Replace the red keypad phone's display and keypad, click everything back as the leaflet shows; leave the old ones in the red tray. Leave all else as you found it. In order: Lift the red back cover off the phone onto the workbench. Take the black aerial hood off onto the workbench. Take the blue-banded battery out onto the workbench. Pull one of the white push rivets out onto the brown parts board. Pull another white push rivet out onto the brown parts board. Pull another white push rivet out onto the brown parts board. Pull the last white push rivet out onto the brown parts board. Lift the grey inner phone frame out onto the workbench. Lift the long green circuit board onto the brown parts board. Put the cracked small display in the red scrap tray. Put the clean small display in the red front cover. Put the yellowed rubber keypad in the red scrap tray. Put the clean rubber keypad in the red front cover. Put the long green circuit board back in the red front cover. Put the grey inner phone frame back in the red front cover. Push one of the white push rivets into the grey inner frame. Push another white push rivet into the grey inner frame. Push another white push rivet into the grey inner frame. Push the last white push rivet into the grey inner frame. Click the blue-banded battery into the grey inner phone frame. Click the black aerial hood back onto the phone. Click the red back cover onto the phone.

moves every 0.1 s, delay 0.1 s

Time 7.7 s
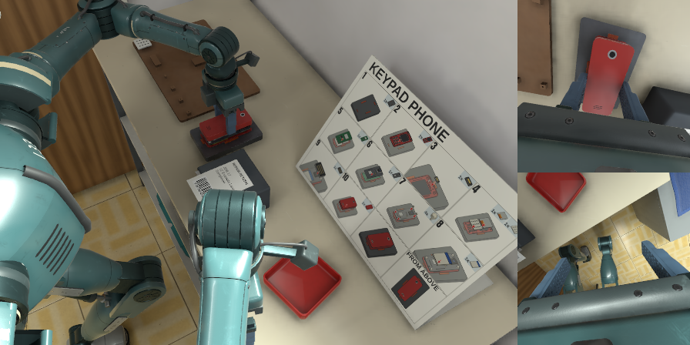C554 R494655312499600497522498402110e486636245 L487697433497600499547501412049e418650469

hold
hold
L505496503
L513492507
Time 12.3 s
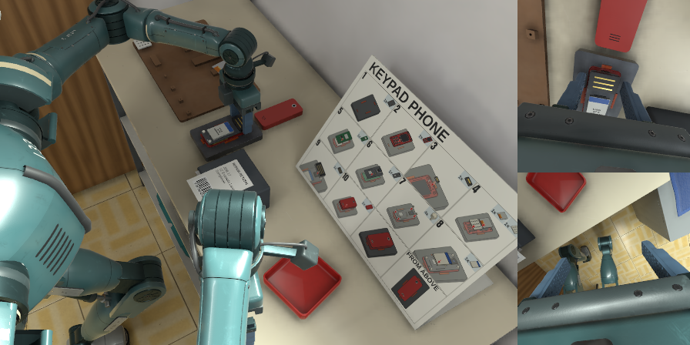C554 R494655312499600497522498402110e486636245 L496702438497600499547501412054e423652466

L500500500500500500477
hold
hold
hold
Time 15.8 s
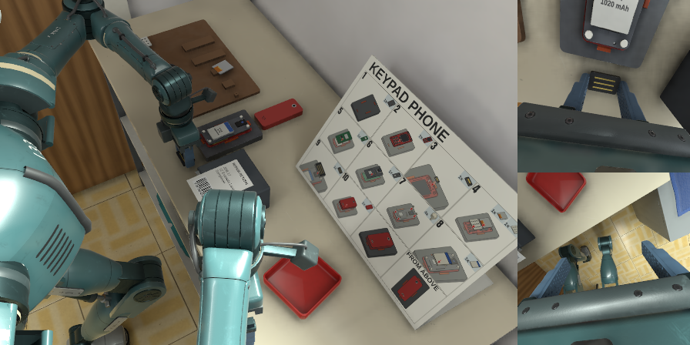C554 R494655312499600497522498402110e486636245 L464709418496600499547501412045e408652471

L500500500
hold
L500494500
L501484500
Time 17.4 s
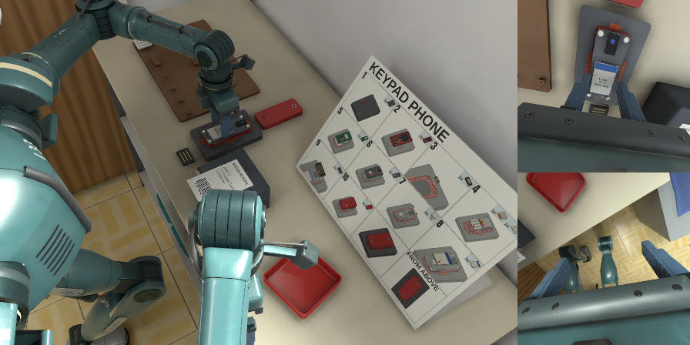C554 R494655312499600497522498402110e486636245 L485699432496600499547501412043e416651469

L500502500
L500505500
L499507500
L499507500501499500500
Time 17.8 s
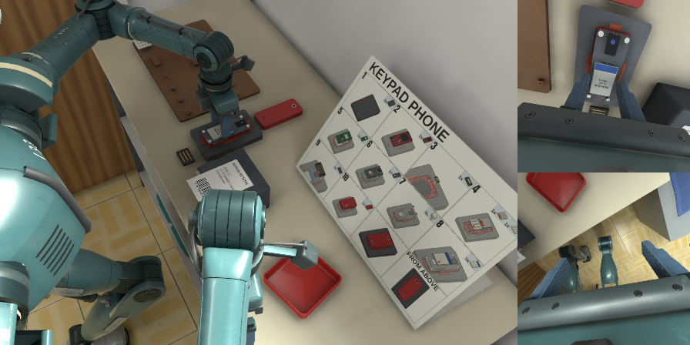C554 R494655312499600497522498402110e486636245 L485700432497600499547500412043e416651469

L499505500
L500503500
hold
hold
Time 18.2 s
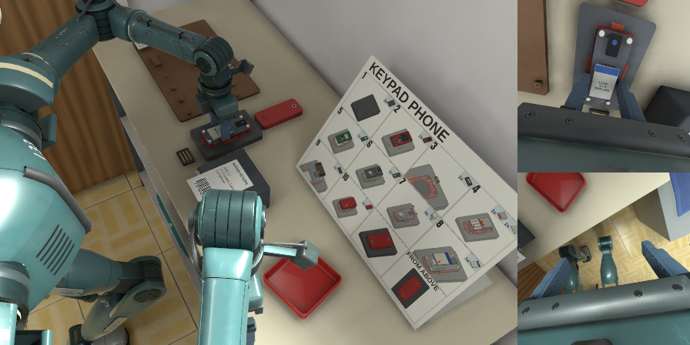C554 R494655312499600497522498402110e486636245 L484702432497600500548501412043e416652469

L500500500500500499477
hold
hold
hold
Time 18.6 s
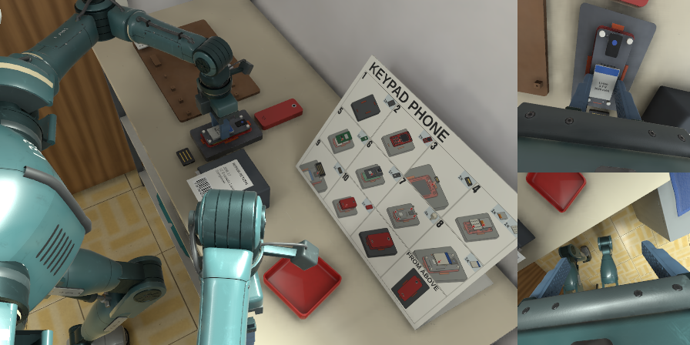C554 R494655312499600497522498402110e486636245 L484702432498600500548501412033e416652469

hold
L500498500e501496500
L500496500
L501493500
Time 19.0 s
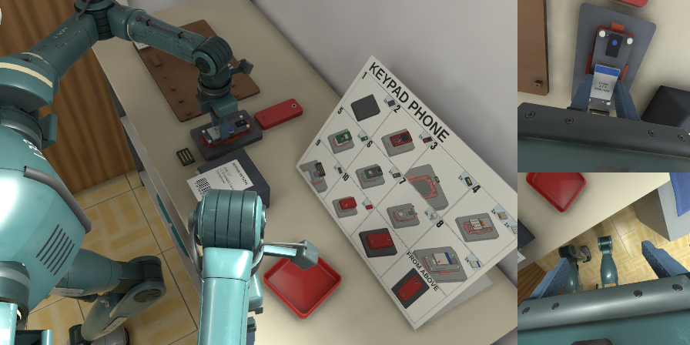C554 R494655312499600497522498402110e486636245 L484701432497600500548501412033e416651469

L500492500
L500491500
L499492500
L499495500
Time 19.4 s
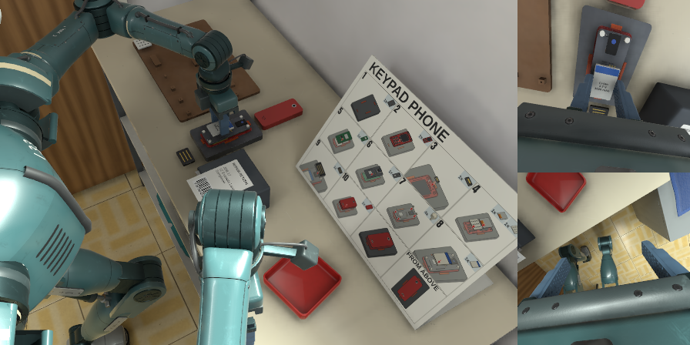C554 R494655312499600497522498402110e486636245 L484698432498600500548501412033e416650469

L500498500
hold
hold
L500495505
L501490512
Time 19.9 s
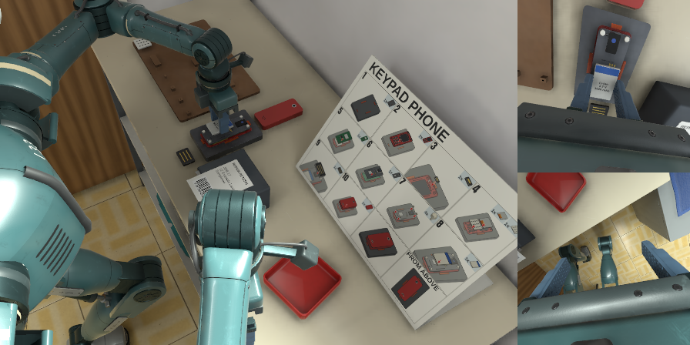C554 R494655312499600497522498402110e486636245 L484697433497600500547501412033e416649469

L502491526
L502496538500500501500
L502499548
L503500552500500500500
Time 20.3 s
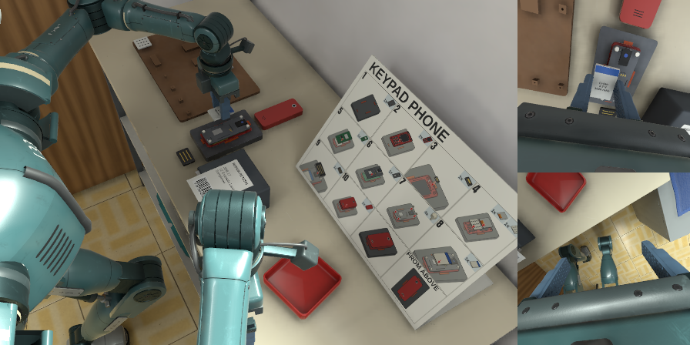C554 R494655312499600497522498402110e486636245 L485694445497600499547501412033e411648471

L503501554
L503502553
L503505546
L502509537e501499500
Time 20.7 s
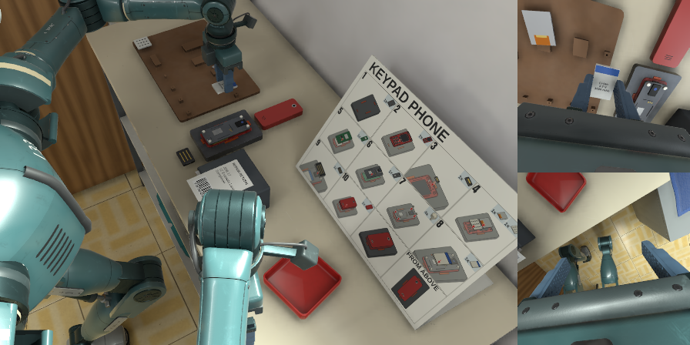C554 R494655312499600497522498402110e486636245 L486695469497600499547500412033e408648471

L502514524e501499500
L501516511
L501510502
L500503500
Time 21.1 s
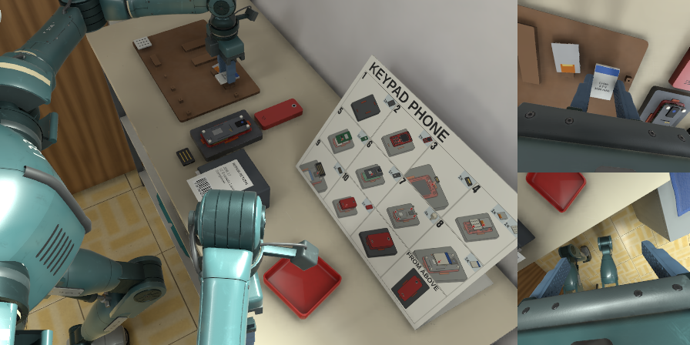C554 R494655312499600497522498402110e486636245 L487701476497600499547501412033e408648471

hold
hold
L500503500
L501507501499500500500
L501508501
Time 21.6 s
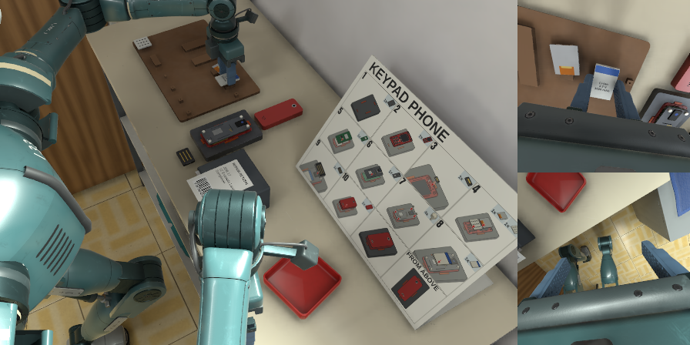C554 R494654312499600497522498402110e486636245 L487702476497600499548500412033e408648471

L501507500
L501505500
L501504500
hold
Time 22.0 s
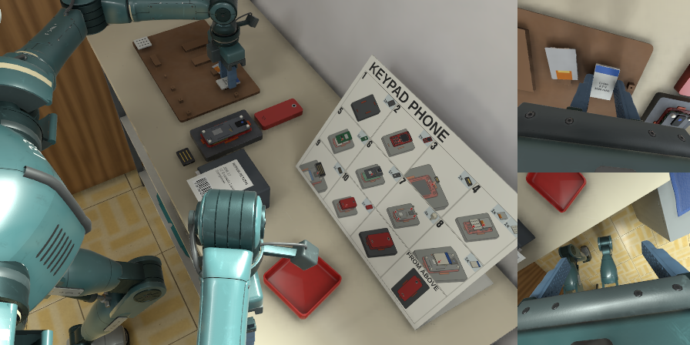C554 R494655312499600497522498402110e486636245 L487704476497600499547500412033e409649471

hold
L500500500500501501514
L500500500500501501509
L500500500500500500500
